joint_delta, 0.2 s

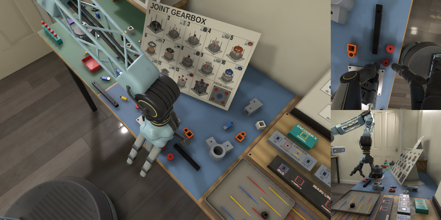R joints -10 62 -59 114 71 52 98, 554 -336 44, 0 -1 -100, -99 12 0, 30, tips 0 -27 176, 30 122 160, 0 25 178, -30 122 159. Torso joints 535. Camera 331 -525 746, 41 31 -86, 58 -82 -2

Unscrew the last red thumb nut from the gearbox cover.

R474465457505453530503501t500500500i500503498m500500500r500502498
